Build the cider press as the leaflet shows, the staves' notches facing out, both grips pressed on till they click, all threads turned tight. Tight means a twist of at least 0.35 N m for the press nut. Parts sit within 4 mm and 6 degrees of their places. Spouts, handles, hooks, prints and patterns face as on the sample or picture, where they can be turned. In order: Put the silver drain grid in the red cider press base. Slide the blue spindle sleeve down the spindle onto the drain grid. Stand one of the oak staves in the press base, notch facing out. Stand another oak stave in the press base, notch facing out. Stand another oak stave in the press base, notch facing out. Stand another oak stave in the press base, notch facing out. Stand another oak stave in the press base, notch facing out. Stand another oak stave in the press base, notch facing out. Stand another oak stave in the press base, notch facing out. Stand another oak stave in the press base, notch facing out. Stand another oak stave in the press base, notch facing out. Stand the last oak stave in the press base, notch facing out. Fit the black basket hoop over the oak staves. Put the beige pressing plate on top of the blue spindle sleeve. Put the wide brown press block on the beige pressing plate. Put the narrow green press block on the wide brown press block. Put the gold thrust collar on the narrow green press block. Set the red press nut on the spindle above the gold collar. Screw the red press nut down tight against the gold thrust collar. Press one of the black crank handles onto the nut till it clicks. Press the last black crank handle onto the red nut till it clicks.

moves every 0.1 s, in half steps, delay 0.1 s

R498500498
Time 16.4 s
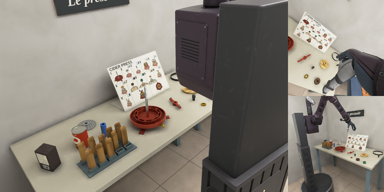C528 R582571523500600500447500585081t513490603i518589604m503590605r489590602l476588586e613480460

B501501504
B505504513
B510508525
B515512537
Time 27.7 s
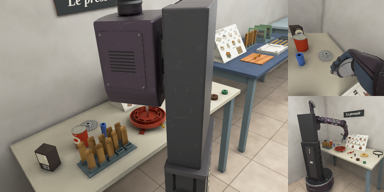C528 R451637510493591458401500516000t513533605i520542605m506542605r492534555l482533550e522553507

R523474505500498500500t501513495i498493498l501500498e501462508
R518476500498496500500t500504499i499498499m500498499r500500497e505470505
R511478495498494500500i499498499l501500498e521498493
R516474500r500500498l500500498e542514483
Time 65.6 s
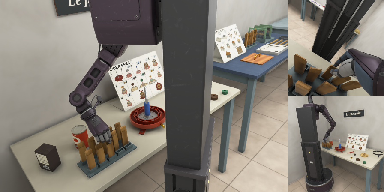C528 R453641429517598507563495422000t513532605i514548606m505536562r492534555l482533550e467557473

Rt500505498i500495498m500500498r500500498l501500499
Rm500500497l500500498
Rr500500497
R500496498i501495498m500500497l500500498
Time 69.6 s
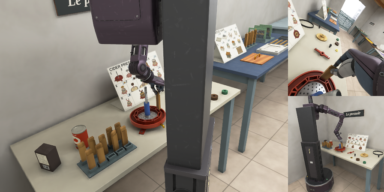C528 R507629502498598518593495536000t513533605i514547605m505536558r492535551l482533547e498527506

R500502498
hold
hold
hold
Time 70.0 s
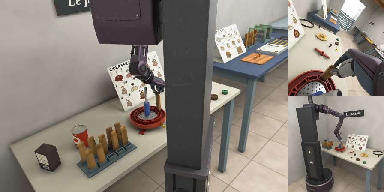C528 R507629502498598518593495536000t513533605i514547605m505536558r492535551l482533547e498528506

hold
hold
hold
R496502497
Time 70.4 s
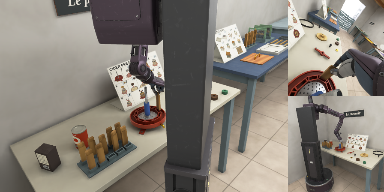C528 R507629501498598518593495536000t513533605i514547605m505536558r492535551l482533547e498528506

R493504493
R493506493
R498506496
R500508498
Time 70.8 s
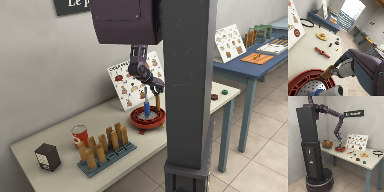C528 R506630501498598518593495536000t513533605i514547605m505536558r492535551l482533547e497529506

R500510498
hold
hold
hold
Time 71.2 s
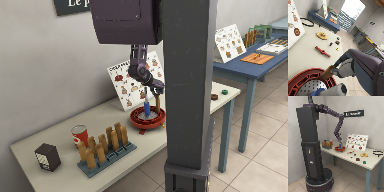C528 R506632501498598518593495536000t513533605i514547605m505536558r492535551l482533547e496530505

R500506500
R500514500
R500518500
R500514498t501504499i500497499
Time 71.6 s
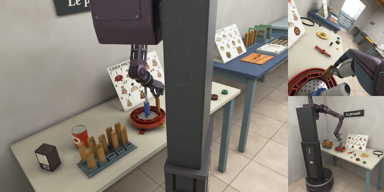C528 R506634501498598518593495536000t513533605i514547605m505536558r492535551l482533547e495531504

Rt500501500i500499500
R498502498t500499500i500501500
Rt500497500i500503500
Rt500495500i500505500
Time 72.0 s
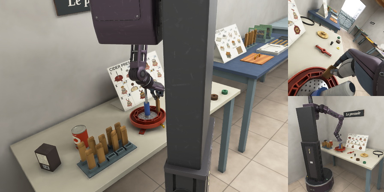C528 R506635501498598518593495536000t513532605i513549605m505536558r492535551l482533547e495533504

Rt500493500i499507500m500500502r500500502l500500501
Ri499504500
Rm500499503l500499502
Rm500500502r500500502l500500501
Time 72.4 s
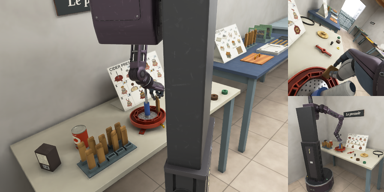C528 R506635501498598518593495536008t513525605i513554605m505536560r492535553l482533548e495533504

Rm500500502l500500501
Rl500500501
Rr500500501
Rl501500501
hold
R500496498r500499501
R500488498500502500500
R500472500500504500500
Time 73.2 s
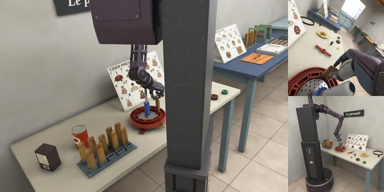C528 R506635501498598518593495536008t513524605i513554605m506536562r492534555l483533550e495533504

R498454502498510502500
R497436504496518502500
R495420507496526502500
R490416501496532502500
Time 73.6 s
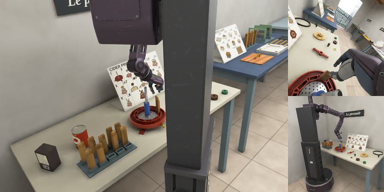C528 R506625502498599516596497527008t513524605i513554605m506536562r492534556l483533550e499525507

R483420494494536503500
R467436478496538502500
R451456460498536502500
R432478440498536500500
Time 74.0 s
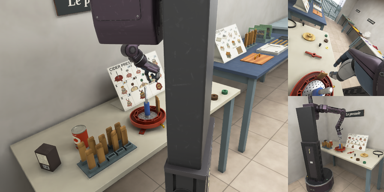C528 R502610499500599514600500503008t513524605i513554605m506536562r492534556l483533550e507513510

R422492427498534500500
R415500420500532500500e425530495
R415502418500532500500e412526491
R415502418500534500500e409524485
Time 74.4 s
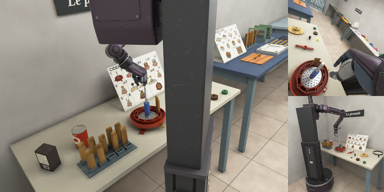C528 R486609485503599513598500480008t513524605i513554605m505536562r492534556l483533550e497517510

R417502418500534500500e413520481
R417502418498532500500e416518476
R417502420498532500500e424518473
R417504418500532500500
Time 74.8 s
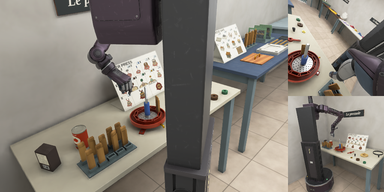C528 R470609469506599512591500458008t513524605i513554605m506536562r492534556l483533550e479521506

R419510420500532500500
R423522421500530498500
R428536426500528498500
R428548428500526498500
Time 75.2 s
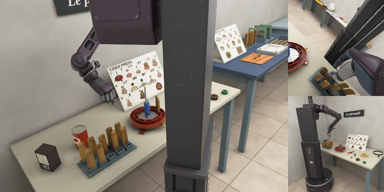C528 R454613453510599511580499439008t513524605i513554605m506536562r492534556l483533550e466528498

R431558430499524496500
R435562434499522496500
R440562439499520496500e458550421
R451554450500516498500e467540428
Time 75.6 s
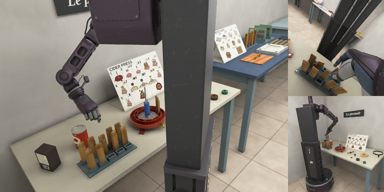C528 R441624439515599508568496427008t513524605i513554605m506536562r492534556l483533550e456539484

R465544464500512500500
R479530478500508500500
R493516491
R498506496
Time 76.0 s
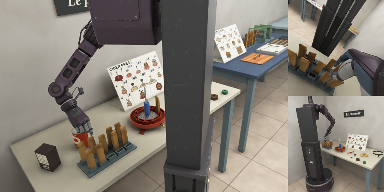C528 R434632433517598507562495422008t513524605i513554605m506536562r492534556l483533550e451546472

hold
hold
hold
R500506500
R500512500
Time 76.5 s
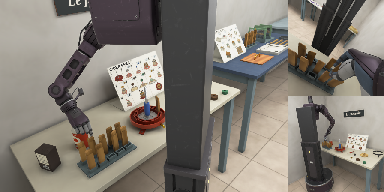C528 R434633433516598507562495422008t513524605i513554605m506536562r492534556l483533550e451546471

R500520500
R500524500
R500526498
R500526498t500506500i501495500
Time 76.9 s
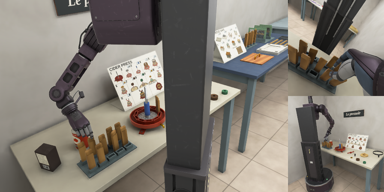C528 R434637433517598507562495422008t513524605i513554605m506536562r492534556l483533550e451549468

R500522498
R502516498t500506500i501495500
Rt500506500i500495500
R500502498t500505500i500495500
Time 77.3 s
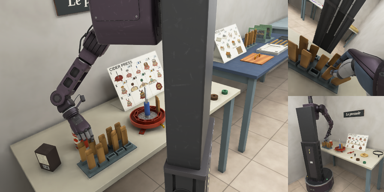C528 R434641433517598507562495422000t513530605i514549605m505536562r492534556l483533550e451551463

Rt500506500i500495500
Rt500504498i500496498
Rt500505498i501495498m500500498r500500498l500500498
hold
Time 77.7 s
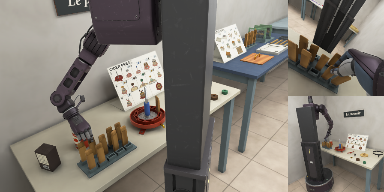C528 R434641433517598507562495422000t513533605i513548606m505536562r492534555l483533550e451552462

Rm500500497r500500497l500500498
R500494498l500500498
R500488498
R500470498502498500500m500500498r500501499l500501499
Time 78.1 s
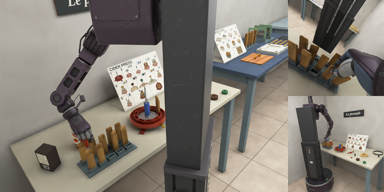C528 R434641433517598507562495422000t512533605i514547606m506536559r492533552l482533547e451551463

R502448498
R502422498500494500500e492450562
R502400498500492500500e488436566
R504390498500488500500e489434560
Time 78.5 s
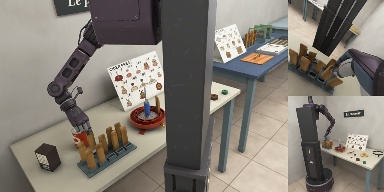C528 R434629433516598508565496424000t512533605i514547606m506536557r492534552l482534546e450545471

R506388499500488498500e493434553
R517404510500486498500e492432547
R535428524500486498500e502438546
R557462539500484498500
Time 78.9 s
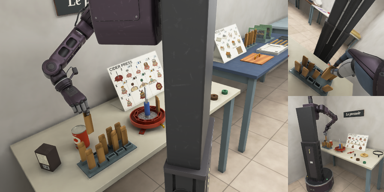C528 R436608435514598510571496430000t512533605i514547606m506536557r492534552l482534546e448532483

R577490553500484498500
R591510563500482498500
R595520569500482498500
R595522569500482500500e562490543
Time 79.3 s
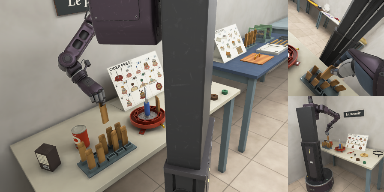C528 R452607446514598511579496439000t512533605i514547606m506536557r492534552l482534546e456526493

R593520569500482500500
R593520569500482500500
R595520569502482500500
R595520569502482500500
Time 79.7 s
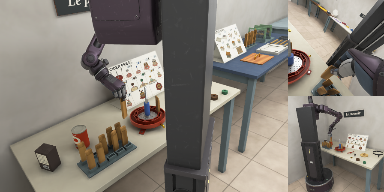C528 R470611461512599512586496449000t512533605i514547606m506536557r492534552l482534546e469524502

R593520569500482500500
R593520569500482498500
R595520569502482498500e579492516
R593522569502482500500e584496511
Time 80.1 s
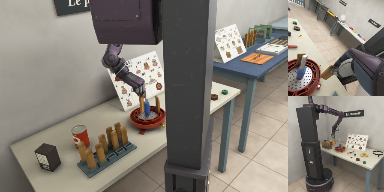C528 R489615476511598513592495460000t512533605i514547606m506536557r492534552l482534546e484522507

R589524567502482500500e577496506
R576528559500484500500e559502501
R554534548500488500500e534510496
R528538531502492500500
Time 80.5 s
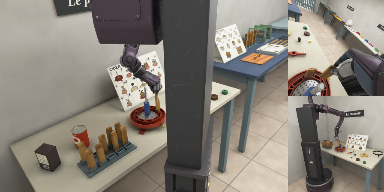C528 R506621489509598515596495471000t512533605i514547606m506536557r492534552l482534546e499521509

R506536513502496500500
R496530502
R496520499t502504498r499500499
R498510498
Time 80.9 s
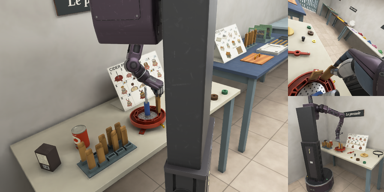C528 R508628492509598516596495474000t512533605i514547606m506536557r492534552l482534546e498526507

R500504498
R500502498
hold
hold
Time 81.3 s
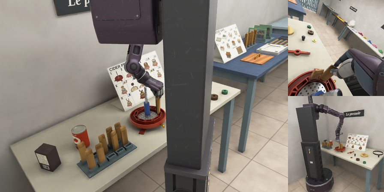C528 R508629492509598516596495474000t514532604i514547606m506536557r491534551l482534546e498527506

R500500498
hold
Rt500505499
hold
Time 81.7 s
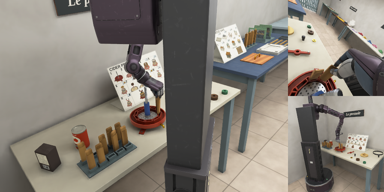C528 R508629492509598516596495474000t514532604i514547606m506536557r491534551l482534546e497527506

hold
R501504494
R505508491
R505508491
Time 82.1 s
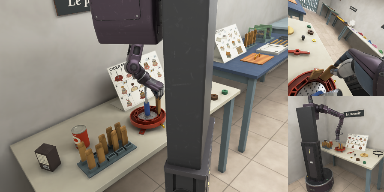C528 R508630492509598516596495474000t513533605i514547606m506536557r491534551l482534546e497527506

R501508496
R498508498
R498510498
hold
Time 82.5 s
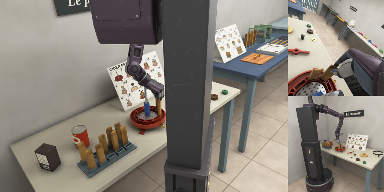C528 R509632491509598516596495474000t513533605i514547606m506536557r491534551l482534546e497529505

hold
hold
R498496498
R498490498
R500486500
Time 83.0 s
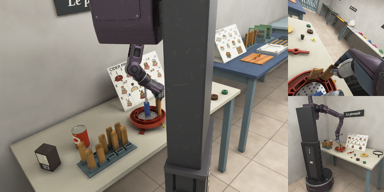C528 R509631491509598516596495474000t513532605i514547606m506536557r491534551l482534546e497529505

R500486498
R500492498
hold
hold
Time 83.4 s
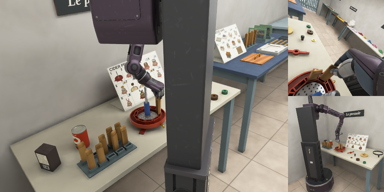C528 R509629491509598516596495474000t513532605i514547606m506536557r491534551l482534546e498527506

R498504500
R498508502
R498510500t499504499
R498510500
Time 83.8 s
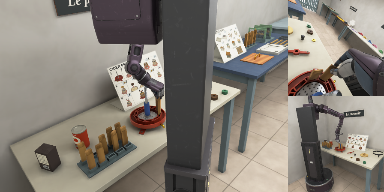C528 R509630491509598516596495474000t513532605i514547606m506536557r491534551l482534546e497528506

R498510498
R500510498
hold
hold
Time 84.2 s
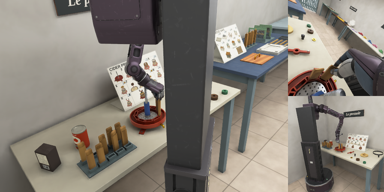C528 R508632491509598516596495474000t512532605i514546605m506536557r491534551l482534546e497529505

hold
R498500500
R498492500
R498488500
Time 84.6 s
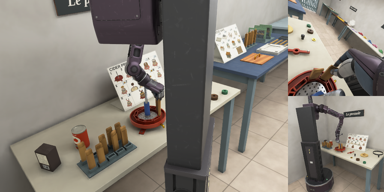C528 R508632491509598516596495474000t512532605i514547605m506536557r491534551l482534546e497529505

R500488498t502506498
R499492496
hold
hold
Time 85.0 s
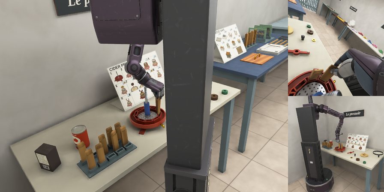C528 R509630491509598516596495474000t513532605i514547606m506536557r491534551l482534546e498528506

hold
R494500501499500496500
R492500501499502490500
R488500502498502486500
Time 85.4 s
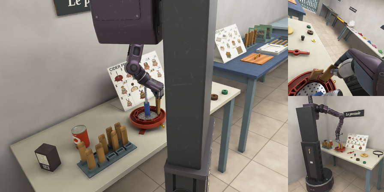C528 R508630492511598515596494474000t513532605i514547606m506536557r491534551l482534546e497528506

R490500501498502486500
R492500499499502492500
hold
hold
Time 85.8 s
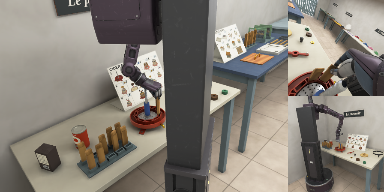C528 R507630492518597514595486472000t513532605i514547606m506536557r491534551l482534546e494530505

hold
R504502498
R506504497
R504506498
R500508498
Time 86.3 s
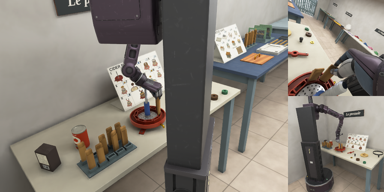C528 R507631492518597514595486472000t513532605i514547606m506536557r491534551l482534546e494531505

R500510498t501504499
R500510498
hold
hold
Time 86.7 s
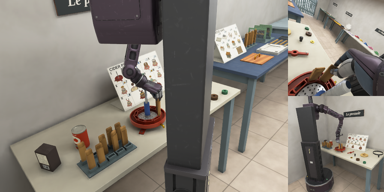C528 R507633492518597514595486472000t513532605i514547606m506536557r491534551l482534546e493532504

R500500498
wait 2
R498506498
R498514498
R496518499
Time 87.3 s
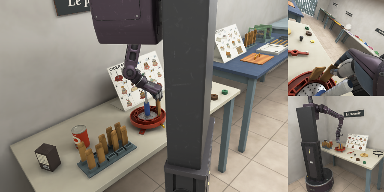C528 R507633492518597514595486472000t513532605i514547606m506536557r491534551l482534546e493533503

R496514499t500504499i500497499
R498508498t500501500i500499500
R500502498t500499500i500501500
Rt500497500i500503500
